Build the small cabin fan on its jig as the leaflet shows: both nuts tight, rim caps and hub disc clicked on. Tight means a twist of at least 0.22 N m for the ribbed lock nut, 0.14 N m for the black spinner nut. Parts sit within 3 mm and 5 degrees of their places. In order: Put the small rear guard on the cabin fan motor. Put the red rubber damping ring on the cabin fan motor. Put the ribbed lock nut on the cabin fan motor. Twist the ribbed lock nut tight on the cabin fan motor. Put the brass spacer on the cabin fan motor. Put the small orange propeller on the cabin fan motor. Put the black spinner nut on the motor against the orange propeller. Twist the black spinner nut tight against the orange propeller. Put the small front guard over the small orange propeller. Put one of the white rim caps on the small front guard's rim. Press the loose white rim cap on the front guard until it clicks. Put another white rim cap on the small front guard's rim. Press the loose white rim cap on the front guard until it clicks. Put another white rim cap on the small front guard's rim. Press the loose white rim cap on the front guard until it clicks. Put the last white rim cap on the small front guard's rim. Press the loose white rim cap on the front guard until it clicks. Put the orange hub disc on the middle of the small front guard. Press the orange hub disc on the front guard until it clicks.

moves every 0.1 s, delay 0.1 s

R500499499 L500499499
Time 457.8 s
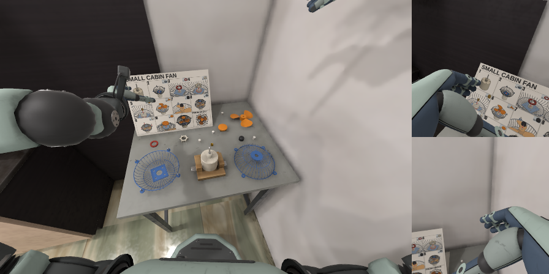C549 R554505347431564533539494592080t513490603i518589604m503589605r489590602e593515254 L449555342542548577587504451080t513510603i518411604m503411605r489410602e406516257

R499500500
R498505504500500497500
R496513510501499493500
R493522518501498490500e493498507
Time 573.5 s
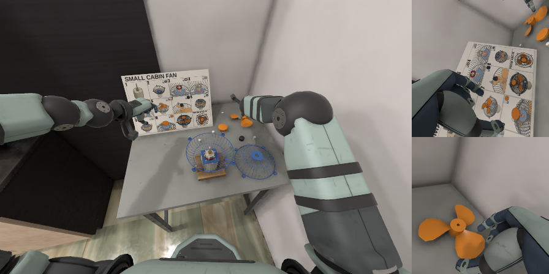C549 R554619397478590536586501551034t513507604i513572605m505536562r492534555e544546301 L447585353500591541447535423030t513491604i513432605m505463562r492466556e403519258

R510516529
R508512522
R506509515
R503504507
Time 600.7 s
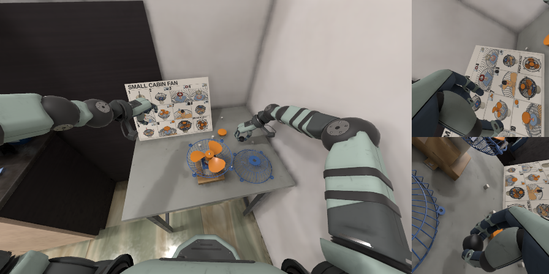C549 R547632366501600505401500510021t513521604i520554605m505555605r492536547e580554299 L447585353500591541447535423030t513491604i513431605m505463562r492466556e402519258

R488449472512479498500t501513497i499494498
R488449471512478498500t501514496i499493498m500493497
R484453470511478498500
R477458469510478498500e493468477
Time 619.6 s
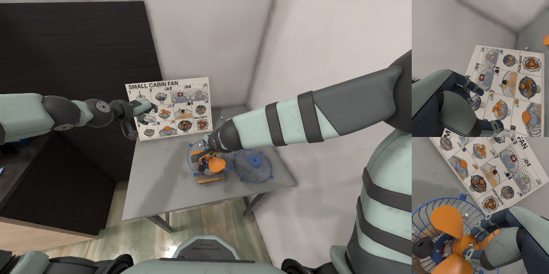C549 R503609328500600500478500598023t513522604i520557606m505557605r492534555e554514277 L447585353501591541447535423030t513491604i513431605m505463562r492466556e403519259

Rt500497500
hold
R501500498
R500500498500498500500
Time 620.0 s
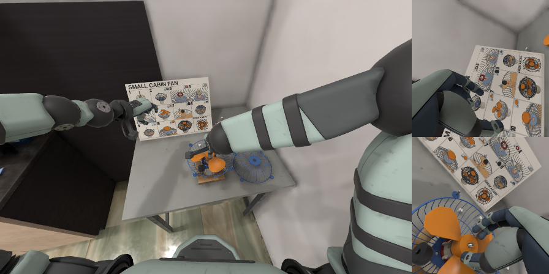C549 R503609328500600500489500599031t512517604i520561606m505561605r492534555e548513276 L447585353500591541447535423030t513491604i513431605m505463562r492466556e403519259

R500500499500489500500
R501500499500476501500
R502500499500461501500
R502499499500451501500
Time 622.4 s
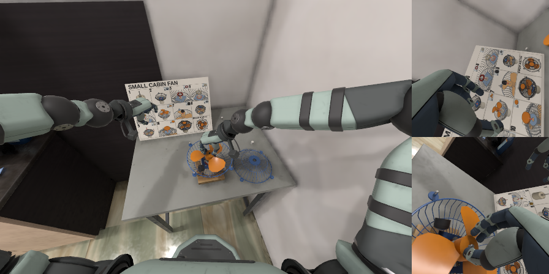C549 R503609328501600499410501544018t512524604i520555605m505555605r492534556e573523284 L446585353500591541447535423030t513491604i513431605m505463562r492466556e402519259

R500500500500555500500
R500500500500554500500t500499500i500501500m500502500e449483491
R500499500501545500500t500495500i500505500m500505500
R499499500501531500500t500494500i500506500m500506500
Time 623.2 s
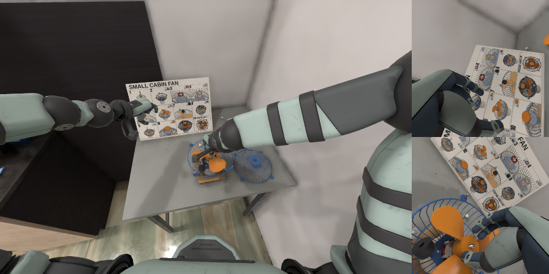C549 R504609328500600500466501594030t512518605i520561605m505561605r492534556e555514277 L447585353501591541447535423030t513491604i513431605m505463562r492466556e403519259

R501499499500445501500
R501499499500444501500e535525516
R500499499500443501500
R501499499500443501500
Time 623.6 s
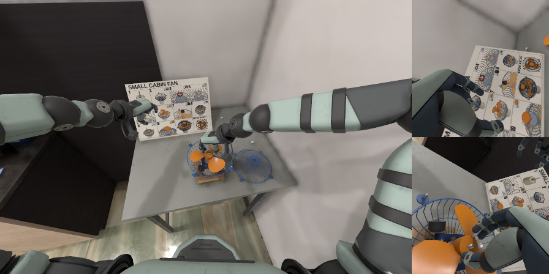C549 R503609328501600499409501542031t512518605i520561605m505561605r492534556e572522282 L446585353500591541447535423030t513491604i513431605m505463562r492466556e402519259

R501499499500444501500
R501499498500444501500
R501500498500444500500
R501500498500446500500t500503500i500498500m500498500
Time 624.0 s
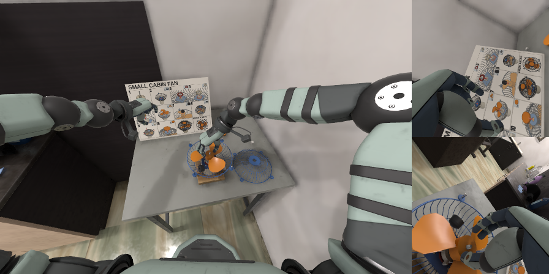C549 R503609328500600500408500462031t512518605i520561605m505561605r492534556e569529290 L447585353500591541447535423030t513491604i513431605m505463562r492466556e403519259

R501500498499455500500t500506500i500495500m500495500
R502499498499470500500i500495500m500495500
R502499498500494500500t500502500i500499500m500499500
R501500498500518500500t501506499i500497499m500497499r500500499
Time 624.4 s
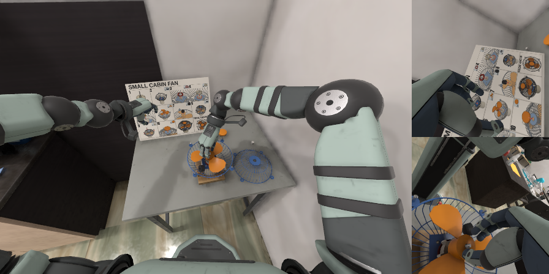C549 R504609328500600499442500419021t512523605i520557605m505557605r492534556e555534295 L447585353501591541447535423030t513491604i513431605m505463562r492466556e403519258

R501499498500538500500t500501500i500498500m500498500
R501499499500550500500t500503499m500498499
R501499499501555500500t500506498i499496499m500496499r500500498e538489483
R500499499500556499500t500499500i500499500m500499500r500500501
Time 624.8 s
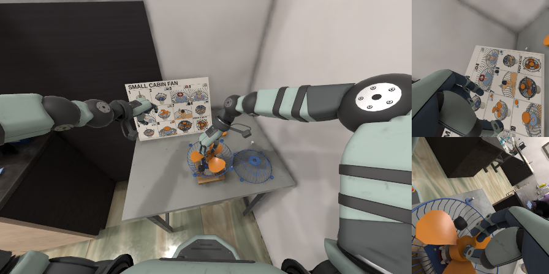C549 R503609328500600499407500464017t513525604i520555605m505555605r492534555e565530292 L447585353500591541447535423030t513491604i513431605m505463562r492466556e403519259

R500499500500556499500i500501500m500500501r500500501
R499499500501555500500
R499499500501555500500
R500499500500556500500e478481489
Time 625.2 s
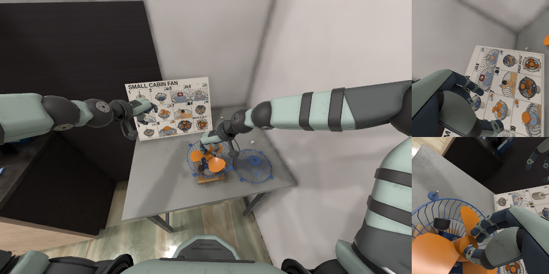C549 R503609328500600499410501543017t513525604i520555605m505554605r492534556e574524284 L447585353500591541447535423030t513491604i513431605m505463562r492466556e403519259

R500499500500556499500
R499499500501554499500t500498500i500502500m500502500
R499499500501545500500t500494500i500505500m500506500
R500499499501533500500t500493500i500506500m500507500
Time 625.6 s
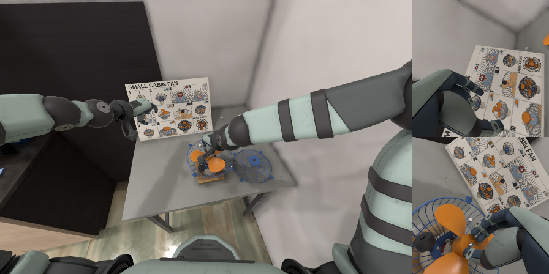C549 R503609328500600499466501594020t513523604i520556605m505555605r492534556e559515279 L447585353500591541447535423030t513491604i513431605m505463562r492466556e403519259

R501500499500518500500t500495500m500505500
R502500499500506500500
hold
hold
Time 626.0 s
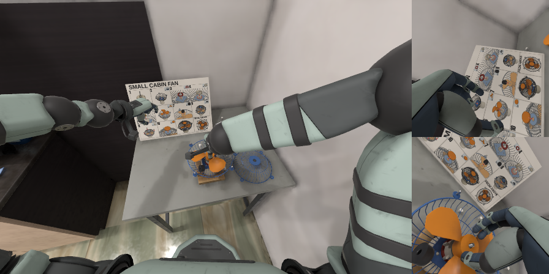C549 R503609328500600500489500599031t512518604i520561605m505561605r492534556e549514277 L447585353500591541447535423030t513491604i513432605m505463562r492466556e403519259

R500500499500489500500
R499500499500475500500
R501500499500461500500e548512511
R503499499500450501500
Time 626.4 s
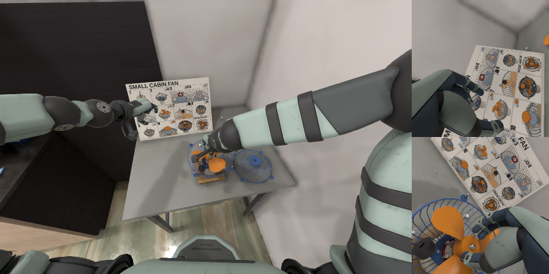C549 R503609328501600499465501594031t512518604i520561605m505561605r492534556e555514278 L447585353501591541447535423030t513491604i513431605m505463562r492466556e403519259

R503499499500445501500
R501499499500444501500
R500499499500444501500
R500499499500443501500
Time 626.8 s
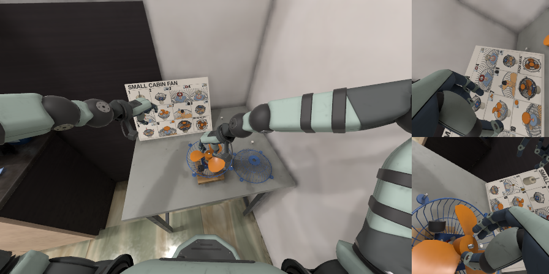C549 R503609328501600499405501532031t512518604i520561605m505561605r492534556e574524284 L446585353500591541447535423030t513491604i513431605m505463562r492466556e402519259

R501499499500444501500
R501500498500444501500
R502500498500444500500
R502499498500446500500t500502500i500499500m500498500
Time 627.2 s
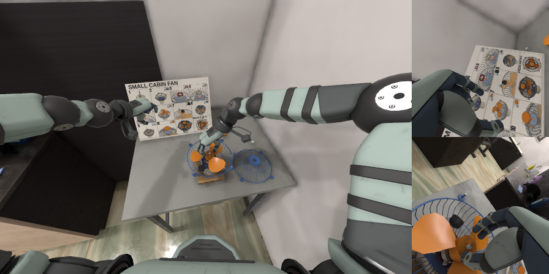C549 R503609328500600500408500462031t512518604i520561605m505561605r492534556e569529290 L447585353500591541447535423030t513491604i513431605m505463562r492466556e403519259

R501499498500455500500t500505500i500496500m500494500
R501500498499469500500
R501500498499494500500t500504500i500496500m500495500
R502500498500518500500t500501500i500499500m500499499
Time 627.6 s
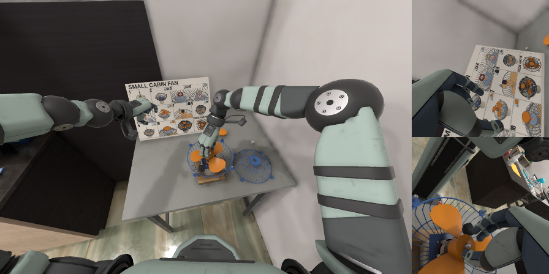C549 R504609328500600499440500420022t513522604i520557605m505556606r492534556e556534295 L447585353501591541447535423030t513491604i513432605m505463562r492466556e403519258

R502499498501538500500t500505499i500498500m500497499r500500499
R501499499500550500500t500501500i500498500m500499500r500500499e539490487
R500498499500555500500t500502500i500499500m500498500
R500499499500556499500t500498500m500501500r500500501
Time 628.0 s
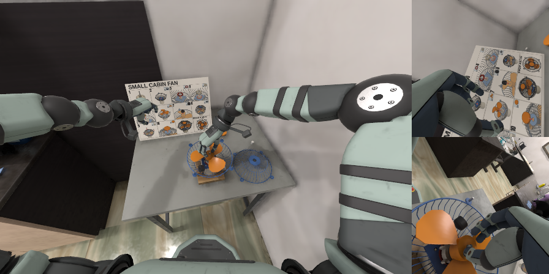C549 R503609328500600499407500464017t513525604i520556605m505554605r492534555e565530292 L447585353500591541447535423030t513491604i513431605m505463562r492466556e403519259

R499499499500556499500t500501500i500499500m500499500e521488483
R499499500501556500500t500499500m500501500
R500499500501555500500
R500499500500555500500
